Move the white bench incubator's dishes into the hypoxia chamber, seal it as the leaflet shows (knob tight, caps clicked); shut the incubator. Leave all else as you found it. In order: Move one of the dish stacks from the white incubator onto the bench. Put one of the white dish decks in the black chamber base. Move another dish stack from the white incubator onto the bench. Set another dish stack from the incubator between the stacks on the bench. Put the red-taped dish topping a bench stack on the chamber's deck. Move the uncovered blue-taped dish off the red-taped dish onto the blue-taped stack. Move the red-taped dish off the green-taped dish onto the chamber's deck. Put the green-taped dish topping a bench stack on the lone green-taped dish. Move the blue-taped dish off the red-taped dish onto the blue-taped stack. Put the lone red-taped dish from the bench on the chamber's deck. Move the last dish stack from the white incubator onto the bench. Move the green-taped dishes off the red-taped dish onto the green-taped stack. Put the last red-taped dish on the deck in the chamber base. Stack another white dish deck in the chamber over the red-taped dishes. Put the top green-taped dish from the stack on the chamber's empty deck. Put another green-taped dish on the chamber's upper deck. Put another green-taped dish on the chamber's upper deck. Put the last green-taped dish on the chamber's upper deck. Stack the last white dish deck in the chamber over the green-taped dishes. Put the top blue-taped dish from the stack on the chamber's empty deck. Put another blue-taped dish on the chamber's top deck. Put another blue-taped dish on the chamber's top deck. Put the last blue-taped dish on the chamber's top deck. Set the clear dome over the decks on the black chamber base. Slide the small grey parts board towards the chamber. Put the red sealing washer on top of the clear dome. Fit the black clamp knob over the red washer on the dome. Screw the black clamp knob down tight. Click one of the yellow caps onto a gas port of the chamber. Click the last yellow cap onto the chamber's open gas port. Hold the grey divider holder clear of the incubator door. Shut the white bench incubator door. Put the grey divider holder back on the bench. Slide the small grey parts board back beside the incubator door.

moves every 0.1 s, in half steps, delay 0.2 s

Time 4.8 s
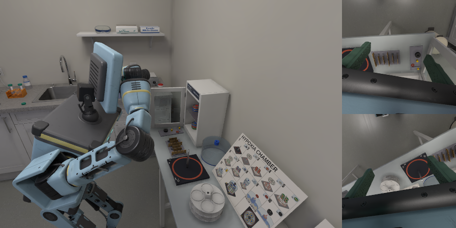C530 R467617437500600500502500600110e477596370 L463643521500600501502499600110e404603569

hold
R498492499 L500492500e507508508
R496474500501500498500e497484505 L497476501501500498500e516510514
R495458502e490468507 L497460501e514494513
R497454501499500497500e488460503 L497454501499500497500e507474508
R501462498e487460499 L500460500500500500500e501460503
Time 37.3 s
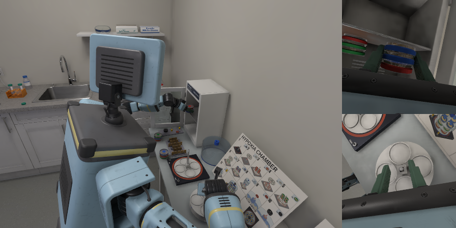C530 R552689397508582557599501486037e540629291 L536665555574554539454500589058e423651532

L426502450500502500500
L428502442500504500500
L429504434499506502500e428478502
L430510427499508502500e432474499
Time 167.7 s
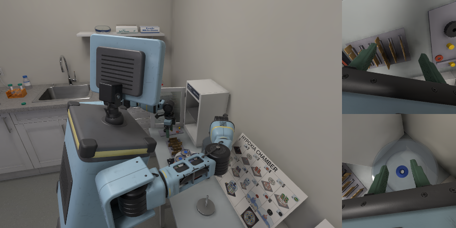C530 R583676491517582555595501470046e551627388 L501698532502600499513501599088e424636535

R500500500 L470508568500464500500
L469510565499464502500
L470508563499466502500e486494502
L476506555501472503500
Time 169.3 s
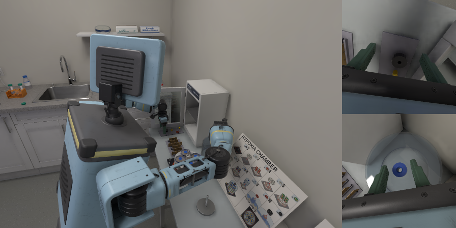C530 R583686490517582555595501470046e551632387 L489712555500600500470500595092e417641535

hold
hold
R500500500500500500474
hold
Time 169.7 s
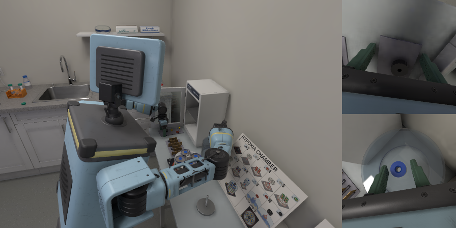C530 R583687490517582555595501470046e551633387 L489716555500600500470500595092e418641535

hold
hold
hold
hold
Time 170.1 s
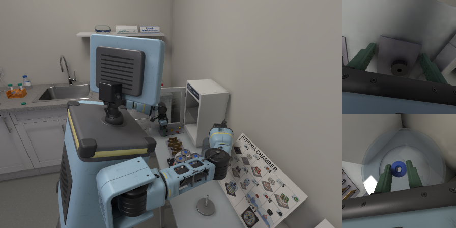C530 R583687490517582555595500470029e551633387 L489715555500600500470500595092e418641535

L500502500
L500506500
L500508500
L500508500
R500500500500500500500 L500500500
hold
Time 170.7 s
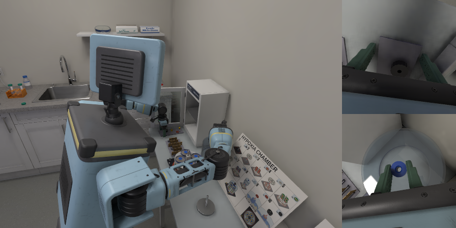C530 R583687490517582555595500470029e551633387 L489716555500600500470500595092e418642535

hold
hold
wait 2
R498482499 L499500502
R493460497 L499500502500500500481
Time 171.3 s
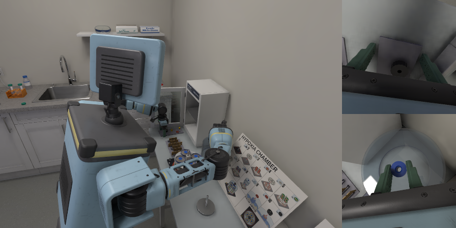C530 R583687490517582555595500470029e551632387 L489716555500600500470500595092e418642535

R481432489
R465416479 L500498500
R458406472
R455404470
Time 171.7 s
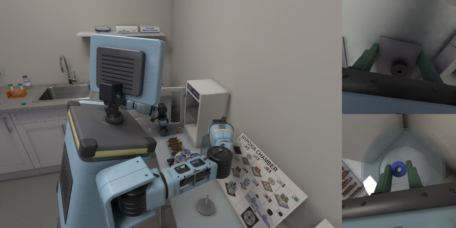C530 R579675487517582555595500470029e553625382 L489716555500600500470500595080e418642535

R452402471 L500500500500500500492
R452402471
R452402471
R448408469
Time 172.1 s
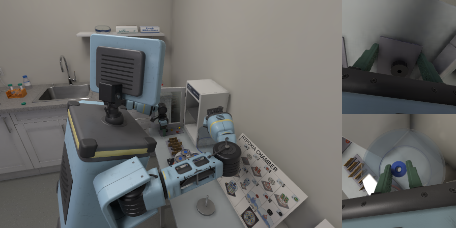C530 R569654481518582555595500469029e556613375 L489716555500600500470500595079e418642535

R442434464e499454469
R434466458e501464465
R433508455
R435536459
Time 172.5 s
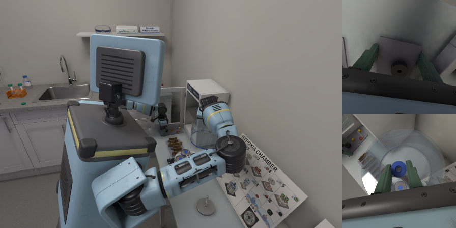C530 R557641474518582555595500469029e556604368 L489716555500600500470500595079e418642535

R440552463497498501500
R445550466
R447550466499500502500
R451546468
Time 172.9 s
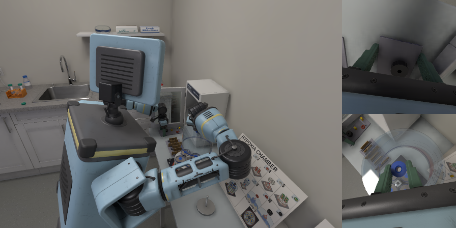C530 R544650466517582555595500470029e557606363 L489716555500600500470500595079e418642535

R461536475
R473526483e501502498
R485512491
hold
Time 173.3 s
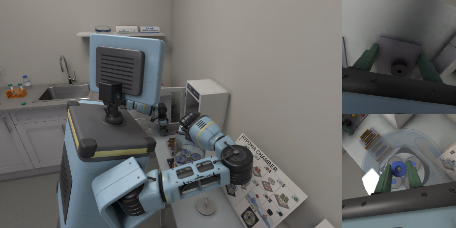C530 R535659460517582555595501470029e558608361 L489716555500600500470500595079e418642535

hold
hold
R502514501
R502530501
R501542498
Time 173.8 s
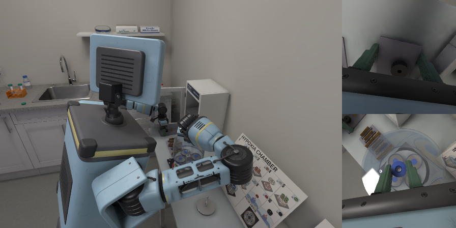C530 R535659460517582555595500470029e558609361 L489716555500600500470500595079e418642535

R500544500
R498544499
R498534499
R499518497
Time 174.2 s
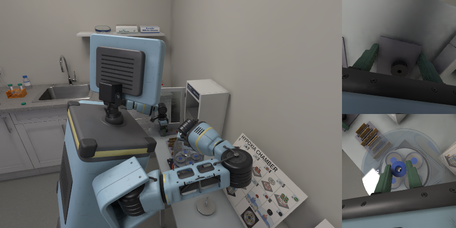C530 R535669460517582555595500470029e559615362 L489716555500600500470500595079e418642535

hold
hold
hold
R500500500
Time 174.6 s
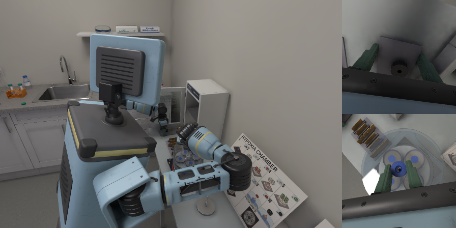C530 R535672460517582555595500470029e560616362 L489716555500600500470500595079e418642535

R499504502
R497506501
R498506499
R498506499e499498502
R500508500e499498502
